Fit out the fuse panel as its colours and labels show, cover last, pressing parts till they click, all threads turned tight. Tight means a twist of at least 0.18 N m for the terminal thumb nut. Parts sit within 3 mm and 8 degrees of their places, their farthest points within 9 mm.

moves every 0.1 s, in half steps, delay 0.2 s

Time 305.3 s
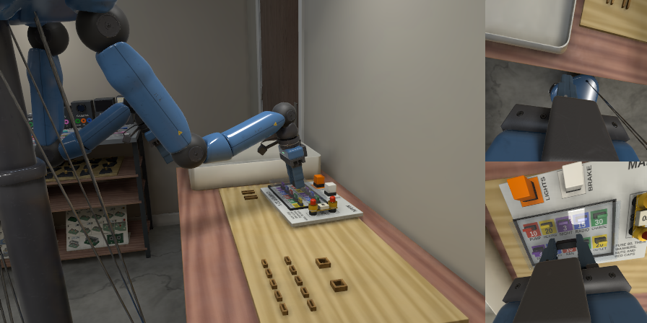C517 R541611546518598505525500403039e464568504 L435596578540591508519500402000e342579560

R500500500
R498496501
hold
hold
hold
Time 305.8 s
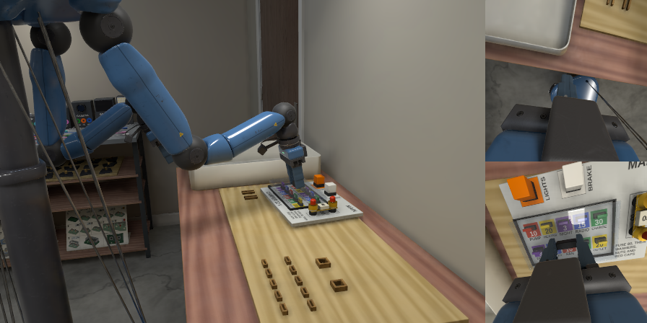C517 R541611546518598505525500403039e463569504 L436597578540591507519500402000e342579560

R500496500499500503531 L497500499500500500540
L497500499500500500540
L500500500500500500540
L500500500500500500540
R497502499 L500502500500500500540
L500500500500500500540
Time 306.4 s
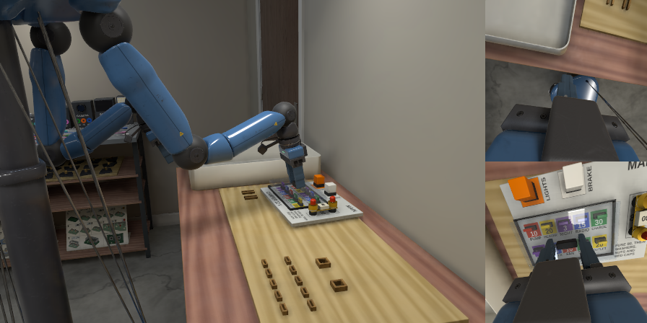C517 R541610546518598504525500403055e464569504 L436596578540591507519500402001e342579560

L500500500500500500540
hold
hold
hold
R499494498502500499500
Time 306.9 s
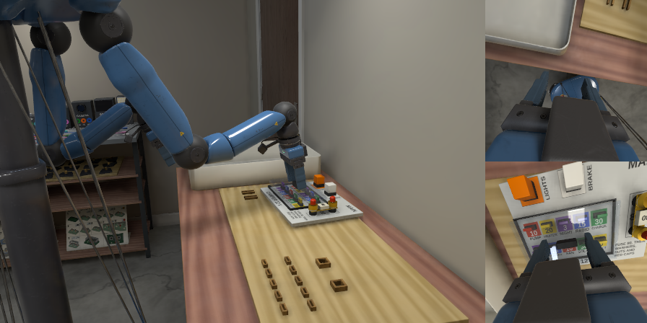C517 R541610546517599504525500403070e464568504 L436597578540591507519500402070e342579560

R496486496501500497500
R488466493504500494500
R479438490507500488500
R473422486508500485500
R471418483508500485500
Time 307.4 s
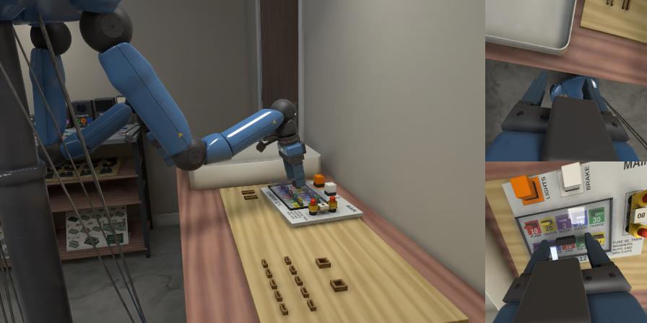C517 R540606546519598506525501403070e462570503 L436597578540591507519500402070e342579560

R477434485507500488500
R487458491505500493500
R495480498
hold
R500498500
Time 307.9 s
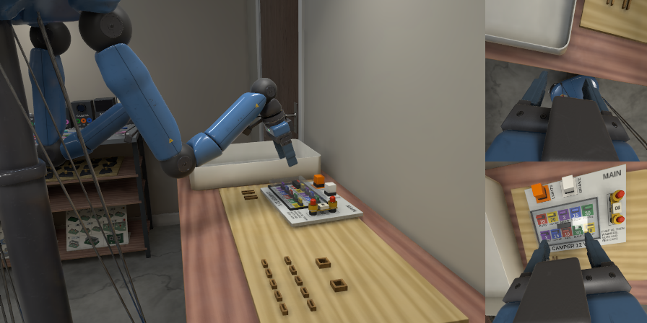C517 R534588542531594513526505403070e456573499 L435597578540591507519500402070e342579560

R500498500499500498500
hold
hold
hold
hold
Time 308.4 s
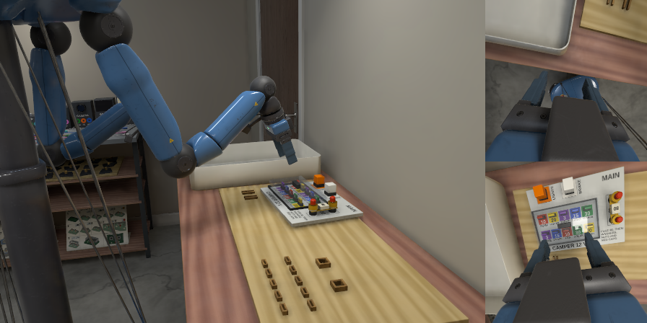C517 R534587542532594513526504403070e456573499 L436597578540591507519500402070e342579560

hold
hold
hold
hold
hold
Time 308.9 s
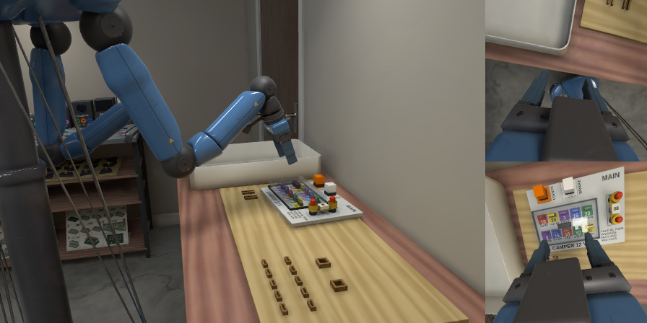C517 R534587542532594513526504403070e456573499 L436597578540591507519500402070e342579560

hold
hold
hold
hold
hold
